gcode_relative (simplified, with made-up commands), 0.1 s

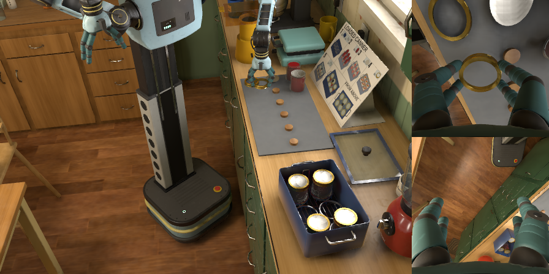R 264 -394 1410, 0 0 -100, 0 100 0, 112, tips 19 -66 131, 19 66 131, -19 66 131, -19 -66 131. L 314 292 981, 0 0 -100, 76 65 0, 53, tips 19 34 130, 19 -35 131, -19 -36 131, -19 36 131. Base. Camera 1479 -903 2081, -62 45 -65, 64 77 -8

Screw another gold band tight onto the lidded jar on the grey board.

T2 G91 G1 X12.3 Y16.5 Z12.4 A0.0 B0.0 C4.1 S38.2
